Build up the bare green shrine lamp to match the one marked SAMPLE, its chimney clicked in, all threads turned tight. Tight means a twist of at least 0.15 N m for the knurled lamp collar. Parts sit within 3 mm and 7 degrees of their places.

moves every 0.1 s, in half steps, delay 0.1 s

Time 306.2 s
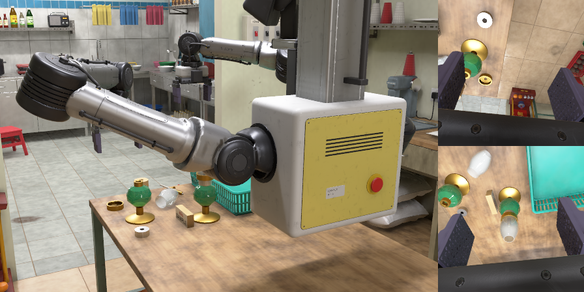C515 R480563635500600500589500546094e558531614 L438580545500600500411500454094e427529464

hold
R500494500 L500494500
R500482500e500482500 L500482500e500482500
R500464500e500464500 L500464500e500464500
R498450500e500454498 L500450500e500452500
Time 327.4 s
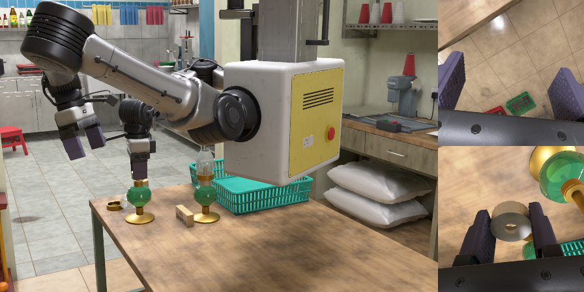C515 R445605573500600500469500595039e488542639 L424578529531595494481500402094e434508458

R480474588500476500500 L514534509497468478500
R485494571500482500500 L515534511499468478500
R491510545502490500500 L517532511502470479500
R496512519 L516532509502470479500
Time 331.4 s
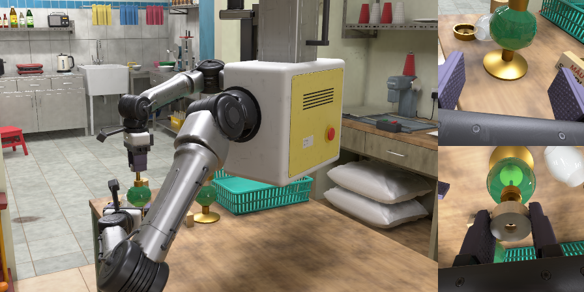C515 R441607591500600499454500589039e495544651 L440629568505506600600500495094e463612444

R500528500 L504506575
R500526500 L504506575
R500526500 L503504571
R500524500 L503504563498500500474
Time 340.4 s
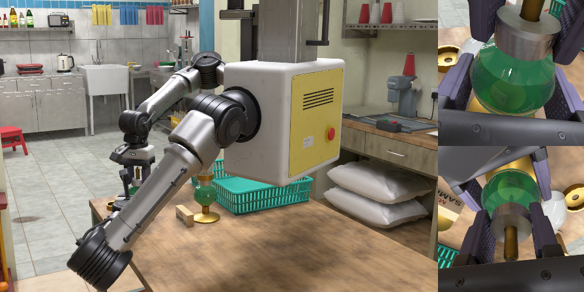C515 R441618591500600499404501527040e492539645 L441631594505507600600500495076e443616467

hold
R500500502500500500513
hold
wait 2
R500500500
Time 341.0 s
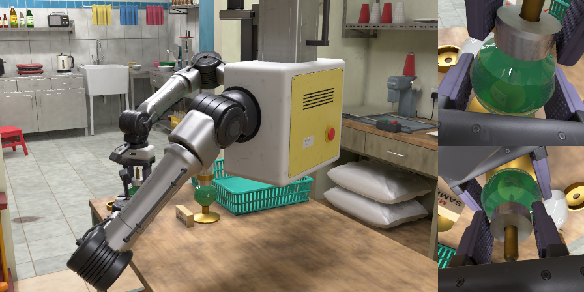C515 R441618591501600499404501528049e492539645 L441631594505507600600500495076e443616467

hold
R500500498500492500500
R500500498500458500500
R500500498500418500500
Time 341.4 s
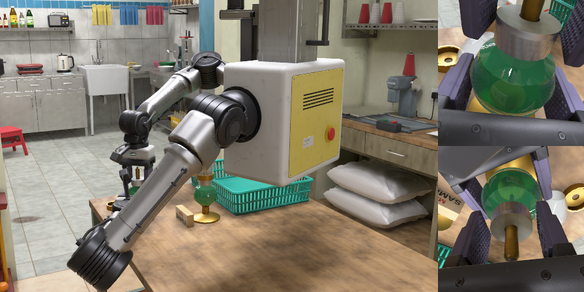C515 R441618591501600500403501522053e492539645 L441631594505507600600500495076e443616467

R498500500500396500500
R498500500500388500500
R500500498500386500500
R500500498500386500500
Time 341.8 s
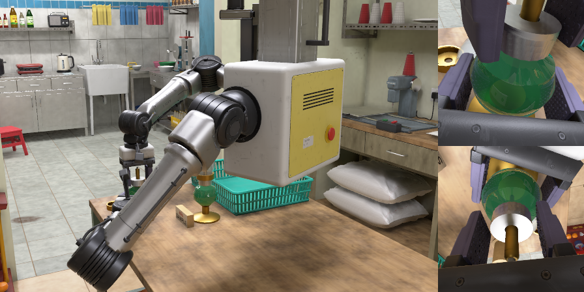C515 R441618591501600500414501449053e493542646 L441631594505507600600500495076e443616467

R500498500500386500500
R498500500498386500500e500506502
R500500498500386500500
R500500498500386500500
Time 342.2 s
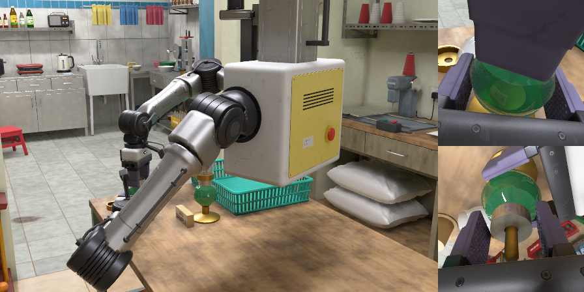C515 R441618591501600500479500402053e493544647 L441631594505507600600500495076e443616467

R500500498500386500500
R500500500500388500500
R500500500500386500500
R500500500500386500500
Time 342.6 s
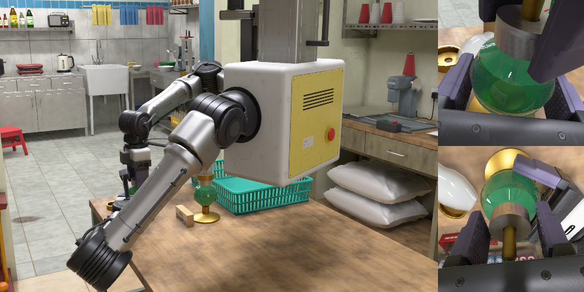C515 R441618591500600501558501419053e493546648 L441631594505507600600500495076e442616467

R500500500500386500500
R500500500500386500500
R500500500500386500500e500504502
R500500500500386500500
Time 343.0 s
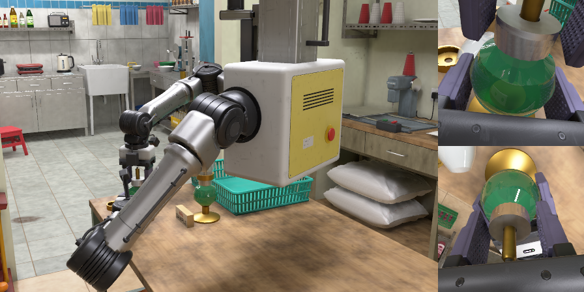C515 R441618591500600501599501489053e493548649 L441631594505507600600500495076e442616467

R500500500500386500500
R500500500500386500500
R500500500500386500500
R500500500500386500500
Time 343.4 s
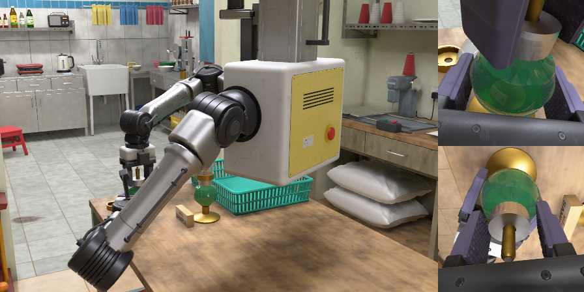C515 R441618591499600500575501566053e494549650 L441631594505507600600500495076e443616467

R500500500500386500500
R500500500500388500500e500500500
R498500500500386500500
R498500500500390500500
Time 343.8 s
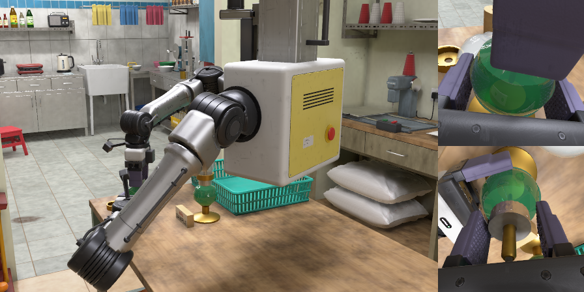C515 R442618591499600499502501600053e494550650 L441631594505507600600500495076e443616467

R498500500500410500500
R500500500500434500500
R500500498500464500500
R500500498500488500500
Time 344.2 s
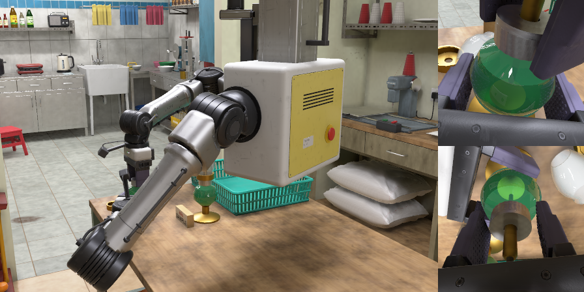C515 R441618591500600499446501584053e494551650 L441631594505507600600500495076e443616467

hold
R500500500500500500460
R500500500500500500460
R500500500500500500460
R500500500500500500460
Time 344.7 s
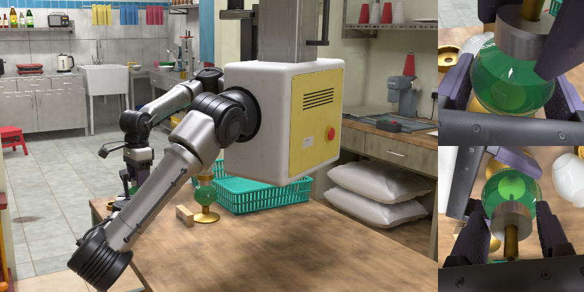C515 R441618591500600499444501583049e494551650 L441631594505507600600500495076e443616467

R500500500500500500460
hold
R500500500500506500500
R500500500500540500500
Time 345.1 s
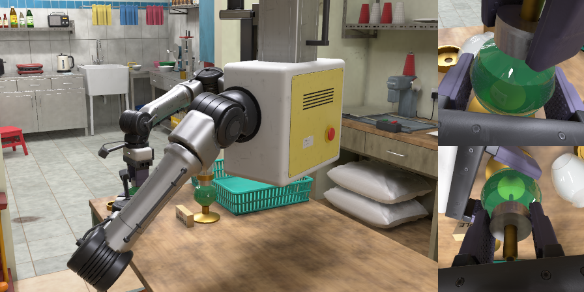C515 R441618591500600499444501583040e494551650 L441631594505507600600500495076e443616467

R500500500500576500500
R500500500500596500500e497488495
R500500500500602500500
R500500500500606500500
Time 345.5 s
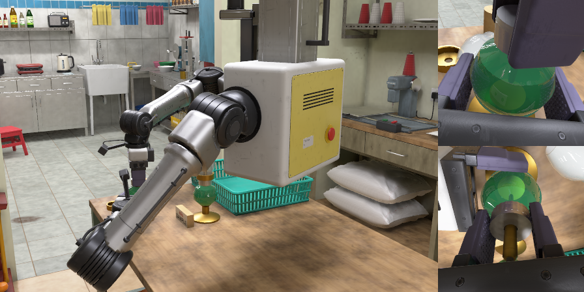C515 R441618591499600499486501599040e494550650 L441631594505507600600500495076e443616467

R500500500500608500500
R500500500500606500500
R500500500500606500500
R500500502500606498500
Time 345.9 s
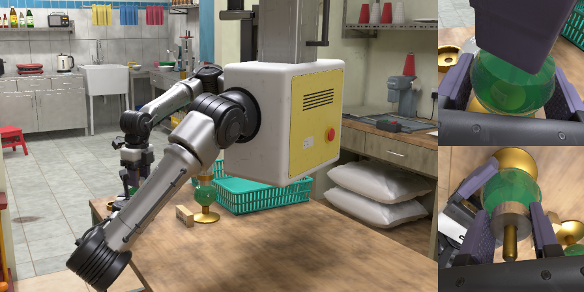C515 R441618590499600500559501580040e494549649 L441631594505507600600500495076e442616467

R500500502500606498500
R502500502500606500500
R502500502500608500500
R502500502500606498500
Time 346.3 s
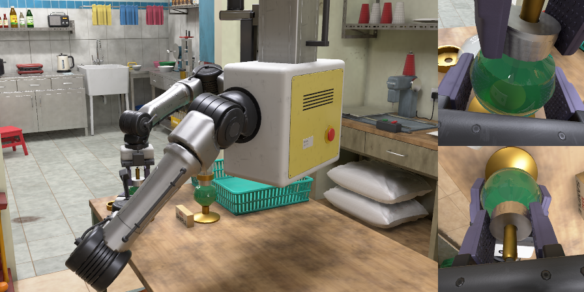C515 R441618590499600500599501516040e493548649 L441631594505507600600501495076e442616467

R502500502500606498500e497490495
R502500500502608498500
R502500500500606498500
R502500500500606498500
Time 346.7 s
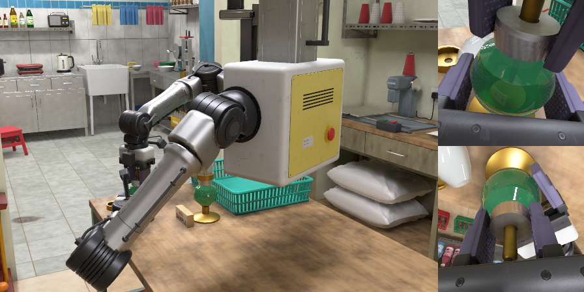C515 R441618591499600500581501442040e493547648 L441631594505507600600501495076e443616467

R502500502500606498500
R502500500500608498500
R504500499500608498500
R504500499500606500500e499486496
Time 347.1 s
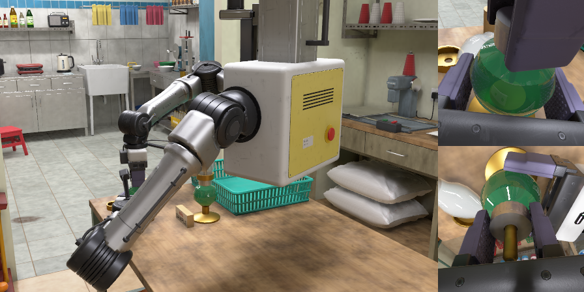C515 R441618591500600501517501402040e493546648 L441631594505507600600501495076e443616467

R504500499500606500500
R502500500500606498500
R502500500498604498500
R502500500500586500500
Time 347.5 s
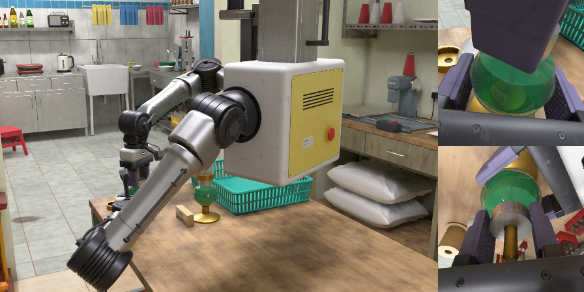C515 R441618591500600500443501418040e493544647 L441631594505507600600501495076e443616467

R502500500500566500500
R500500502500538500500
hold
hold
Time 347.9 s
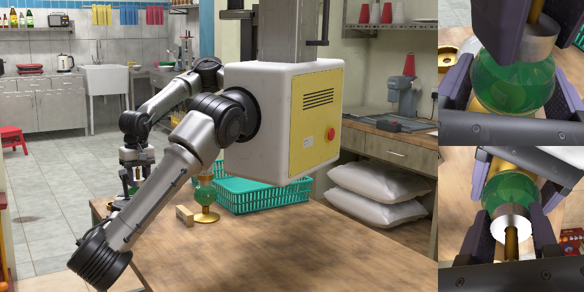C515 R441618591500600499412500452039e493543647 L441631594507507599600500493076e443616467

hold
R500500502502504500514 L498500500500494500519
hold
hold
hold
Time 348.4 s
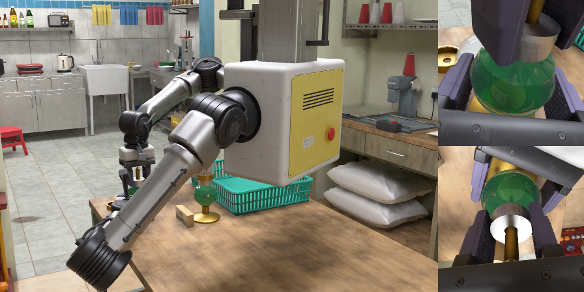C515 R441618591500600500412500453043e493543647 L441631594506507600600500494079e442616467

hold
hold
R500484500 L499500488
R498456500500498500500 L499498467
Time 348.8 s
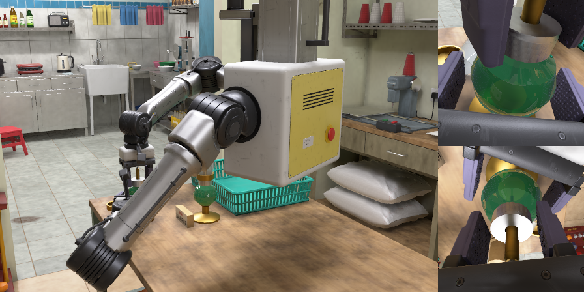C515 R441618591500600500411500454053e493543647 L441631594505507600600500495094e442615467

R490442508498488500500 L498494445
R476448522498474500500 L498490425
R462476535500464500500 L497482419
R454510543502460500500 L497470421
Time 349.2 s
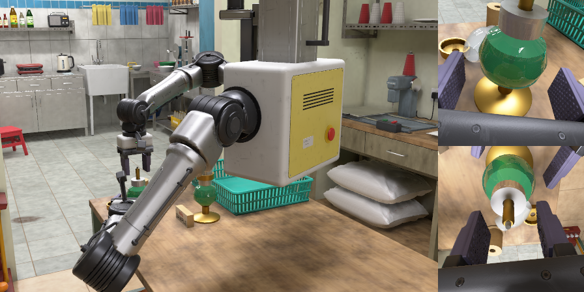C515 R439608593500600499416500446053e494538648 L441629583505508600600500495094e449614457

R450538543500460500519 L497464437e527464443
R450548543500460500500 L497466456e514468460
R454554543500460500500 L499476478e506480478
R456554544500462502500 L500488492e502492491
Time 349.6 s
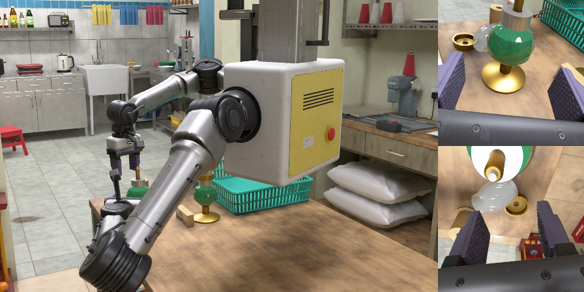C515 R429614602501600499435500424059e493545648 L440623569505508600600500495094e456607445

R460556541500462502500 L500496500e502498500
R461558537500460502500 Le500502502
R469558527500466502500
R481554516500478502500
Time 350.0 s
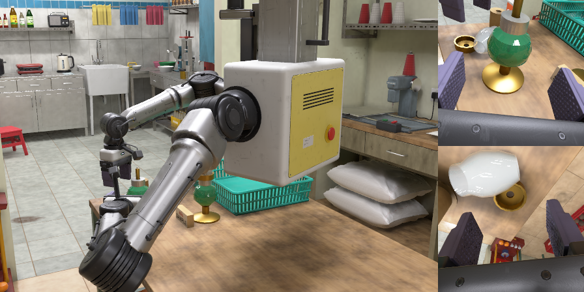C515 R420625611501600500459500409072e491555644 L440621569505507600600500495094e456606444

R491538508500488502500
R497520503
hold
hold
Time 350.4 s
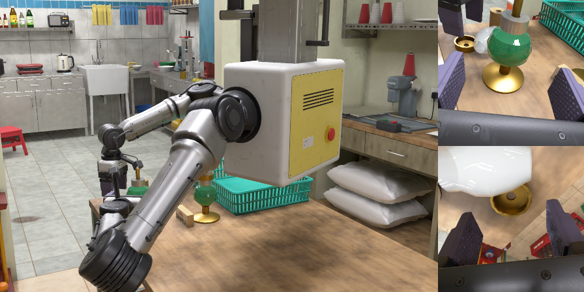C515 R418634613500600500470500405072e490562642 L440621568505507600600500495094e456606444

hold
R500516500500492500500
R500534502500484500500
R502548500500484500500
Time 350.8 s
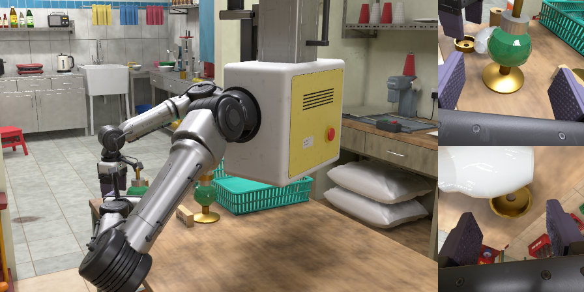C515 R417636613500600500473500404072e490562642 L440621569505507600600500495094e456606444

R500548500500490500460
R500540500500494500460
R500528500500498500460
R500514500
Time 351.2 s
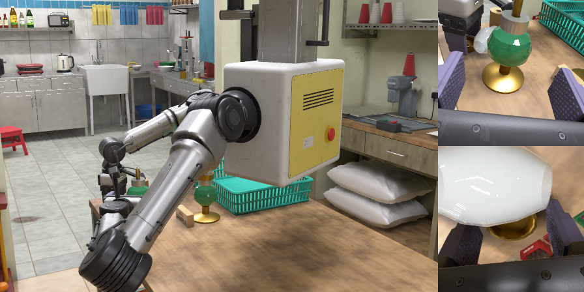C515 R418645613500600499480500402072e489569639 L440621568505507600600500495094e456606444

R500504502502500500460
R500500500500500500460
R500500500500500500490
R500500500500500500490
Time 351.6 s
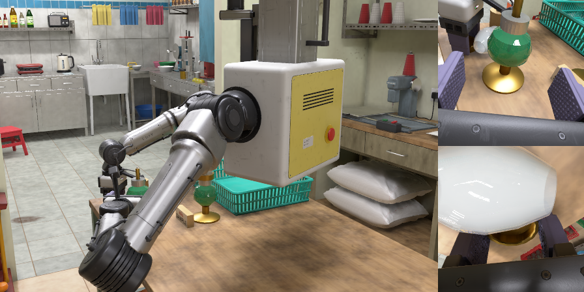C515 R417646613500600500480500402053e489570639 L440621569505507600600500495094e456606444

R500500500500500500490
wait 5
R487480505500504500500
R475458509500510500500
R475438507500520500500
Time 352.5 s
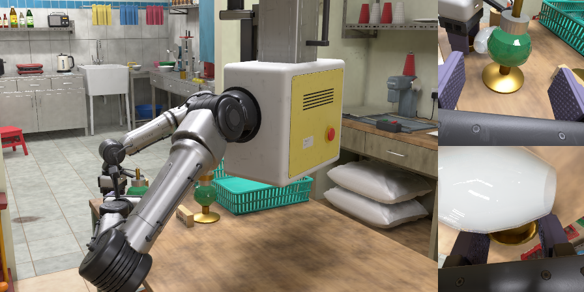C515 R417645614500600500479500402053e489570638 L440621569505507600600500495094e456607444

R484428503500530500500
R494422501500536500500
R500422500500536500500
R503420495500536500500
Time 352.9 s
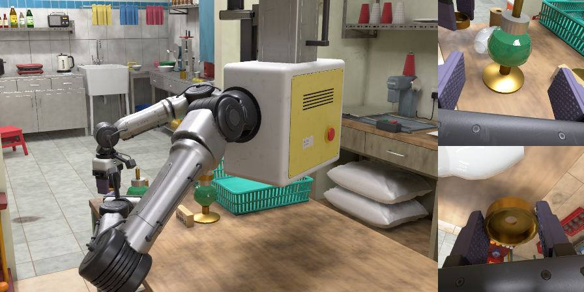C515 R413630615500600500460500408053e488561639 L440621569505507600600500495094e456606444

R507420492500538500500
R512422491500538500500e505440513
R519426486500536498500
R528434478500536498500
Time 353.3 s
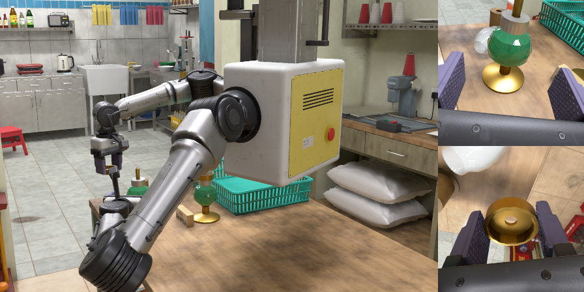C515 R415614613499600500437500423053e489550642 L440621569505507600600500495094e456606444

R538444467500536500500
R546454459500536500500
R554468456500538498500
R559484452500538498500
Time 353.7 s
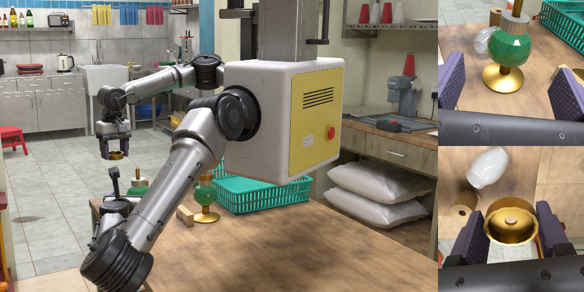C515 R422601607499600500419499442053e492539646 L440621569505507600600500495094e457606444

R561494450500536500500
R561500450500536500500
R557504453500534498500
R543512462500526498500
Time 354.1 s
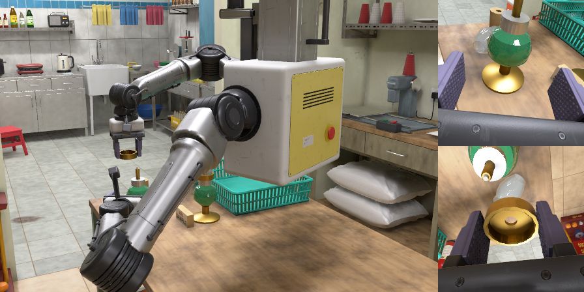C515 R435599597499600501406500466053e495532648 L440621569505507600600500495094e456606444

R527520474500514498500
R514516487498506500500
hold
hold
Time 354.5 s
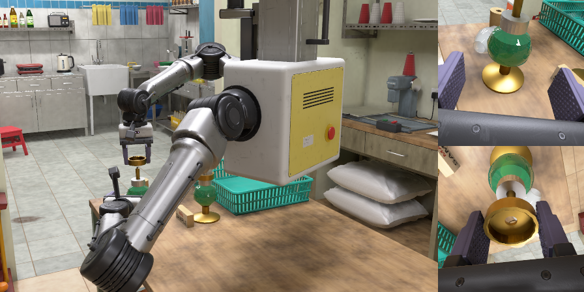C515 R441602591500600500402500478053e495531647 L440621568505507600600500495094e456606444

hold
R498508498502500500500
R497516497
R497522497
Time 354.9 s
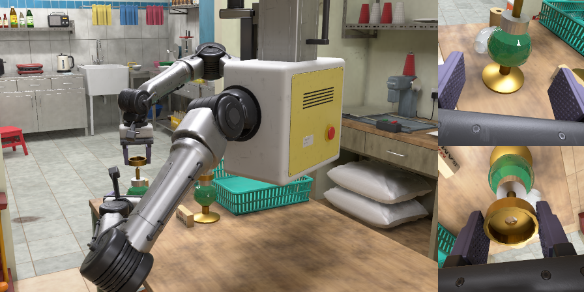C515 R441603591500600500402500479053e495532647 L440621569505507600600500495094e456606444

R500524500
R500528502e497508497
R500530500
R500528500
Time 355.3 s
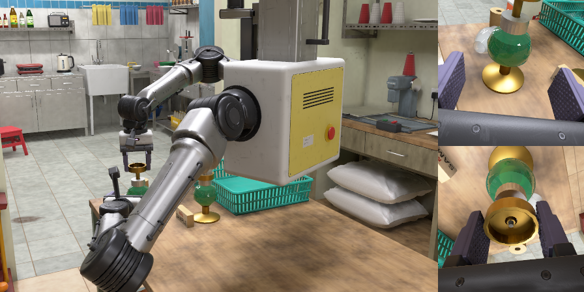C515 R441608590500600501402500479053e494534646 L440621569505507600600500495094e456606444

R500524500
R500520500
R500514500
R500508500
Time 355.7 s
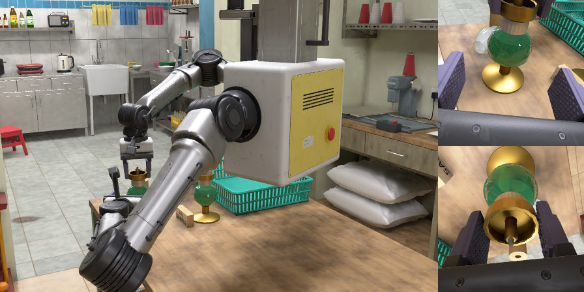C515 R441613590500600501402500479053e493537646 L440621569505507600600500495094e456606444

hold
hold
R500502500500500500515
hold
hold
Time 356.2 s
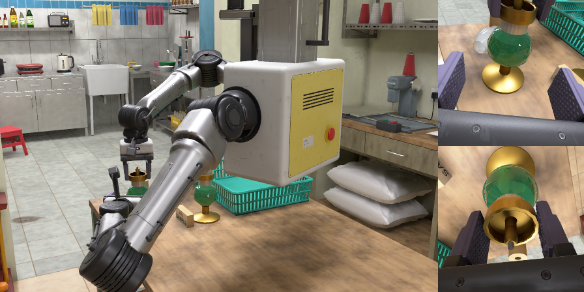C515 R441614590500600500402500479053e493537646 L440621569505507600600500495094e456606444

hold
hold
hold
R500486500
